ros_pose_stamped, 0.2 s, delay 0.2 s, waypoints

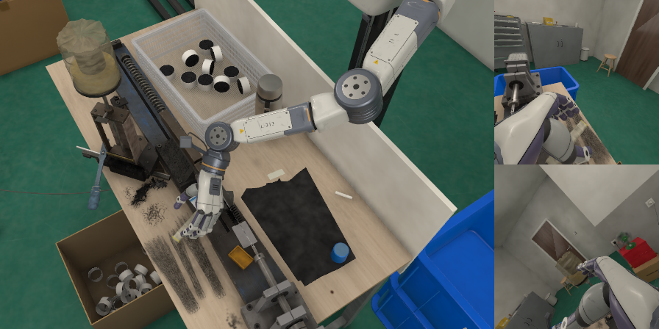R 586 -171 471, 30 95 -9, 95 -29 8, 96, tips 15 -12 123, 21 106 124, 4 106 125, -13 107 122, -28 104 102. L 793 269 157, 66 -14 -74, -21 -98 0, 63, tips 15 -8 125, 21 -86 126, 4 -86 125, -12 -86 122, -28 -88 109. Camera 937 765 1163, -30 -46 -84, -85 53 1
right_pose: {position: {x: 0.5856, y: -0.1715, z: 0.4714}, orientation: {x: -0.577, y: -0.460, z: -0.559, w: 0.378}}
right_gripper: {position: 0.0960}
right_thumb: {thumb_x: 0.0149, thumb_y: -0.0120, thumb_z: 0.1231}
right_index: {index_x: 0.0211, index_y: 0.1056, index_z: 0.1242}
right_middle: {middle_x: 0.0039, middle_y: 0.1063, middle_z: 0.1253}
right_ring: {ring_x: -0.0125, ring_y: 0.1067, ring_z: 0.1216}
right_little: {little_x: -0.0281, little_y: 0.1043, little_z: 0.1022}
left_pose: {position: {x: 0.7929, y: 0.2691, z: 0.1573}, orientation: {x: 0.927, y: -0.099, z: 0.359, w: 0.038}}
left_gripper: {position: 0.0626}
left_thumb: {thumb_x: 0.0150, thumb_y: -0.0082, thumb_z: 0.1247}
left_index: {index_x: 0.0210, index_y: -0.0855, index_z: 0.1255}
left_middle: {middle_x: 0.0041, middle_y: -0.0860, middle_z: 0.1254}
left_ring: {ring_x: -0.0124, ring_y: -0.0865, ring_z: 0.1217}
left_little: {little_x: -0.0276, little_y: -0.0882, little_z: 0.1092}

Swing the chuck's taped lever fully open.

right_pose: {position: {x: 0.5858, y: -0.1716, z: 0.4719}, orientation: {x: -0.577, y: -0.460, z: -0.559, w: 0.378}}
left_pose: {position: {x: 0.8054, y: 0.2140, z: 0.1273}, orientation: {x: 0.912, y: -0.195, z: 0.352, w: 0.073}}
left_gripper: {position: 0.0630}
left_thumb: {thumb_x: 0.0151, thumb_y: -0.0078, thumb_z: 0.1247}
left_index: {index_x: 0.0210, index_y: -0.0856, index_z: 0.1252}
left_middle: {middle_x: 0.0040, middle_y: -0.0851, middle_z: 0.1254}
left_ring: {ring_x: -0.0125, ring_y: -0.0863, ring_z: 0.1217}
left_little: {little_x: -0.0274, little_y: -0.0885, little_z: 0.1095}
